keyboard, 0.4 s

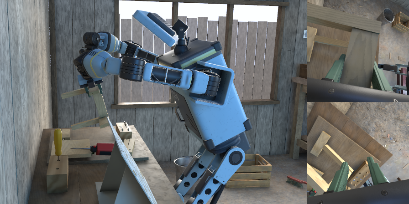R -329 302 2052, 1 100 0, 44 -1 90, 40. L -283 351 1840, 15 80 57, 95 -27 13, 50. Base. Camera 1405, 0 21 98, 100 -2 0

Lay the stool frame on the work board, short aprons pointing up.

L> a5 r26 s2 q19 l12 x11
